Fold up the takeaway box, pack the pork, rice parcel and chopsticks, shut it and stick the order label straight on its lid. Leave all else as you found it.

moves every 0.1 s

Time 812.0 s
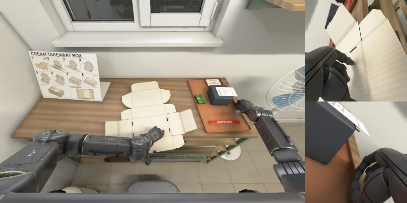C552 R635656361504595531532469589001t514530590i517550591m506537558r492534550l482533546e606602258 L504656314490590542413513453061t513511602i513411604m505464562r491466555l482467550e414602283 E500552

R482472475i497522502m500500505r500499503 Lt499496501
R482465469t499487500i497511500m500500504l500500501 Lt504496501
R480464469499496500500r500500502l500500501 Lt504496501
R473469475498489499500i499501500l500500501e522479468
R466477483497483498500r500500502l500500501 Lt502497501
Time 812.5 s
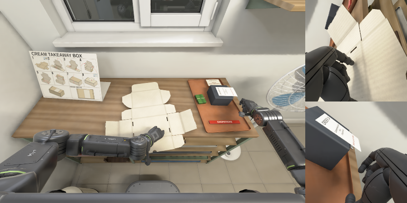C551 R628644351503595531527469591027t513512591i513566592m506537563r492534553l481533548e612601243 L504656314490590543413513453059t513509602i513411604m505464562r491466555l482467550e415602283 E500552

R461485490496478498500r500500502l501500501 Lt501497501
R459490494496476498500l501500501 Lt500497501
R459492497495475498500 L499501499500502500500t503497501
R459493498495475498500l500500501 L499501499501504500500
R460494498495475498500 L499501499501505500500t502497501
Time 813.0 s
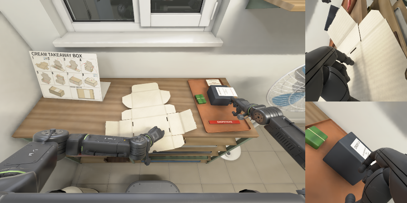C551 R612640349498597525496475597027t513512591i513566592m506537563r492534555l482533550e619590242 L504656314491590543412512455059t514509602i513411604m505464562r491466555l482467550e414602283 E500552

R460494499496475498500 L499501499500505500500
R460495500496476498500 L499501498500505500500t499497501
R460497503496476498500 L499501499500505500500t503498501
R459499507496475498500 L498501499501505501500t503498501
R459502511496475498500 L498501499500505501500t502498501
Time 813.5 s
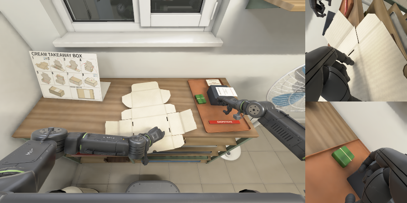C551 R597639350494598518464481591027t513512591i513566592m506537563r492534555l482533550e620587248 L504656314492590544409511461059t515509603i513411604m505464562r491466555l482467550e413601284 E500552

R460505515496475498500 L498501499500505501500t501498500
R460508519496475498500 L498501499500505500500
R459509522496475497500 L499501499500505500500
R459510524496476497500 L499501499501505500500
R459511525496476497500 Lt497498501
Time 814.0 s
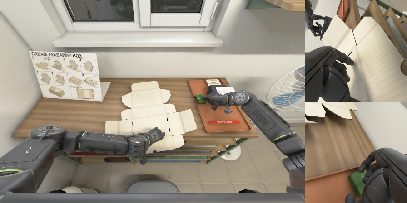C552 R581643358493599510435488575027t513512591i513566592m506537563r492534555l482533550e611594263 L505656313494590544406510467058t516508602i513411604m505464562r491466555l482467550e413599285 E500552

R459512525496476497500 Lt501498501
R459512525496476497500
R465509520497480498500 L498500500500500499500t501499500
R477505513498487498500
L499501500t499499500
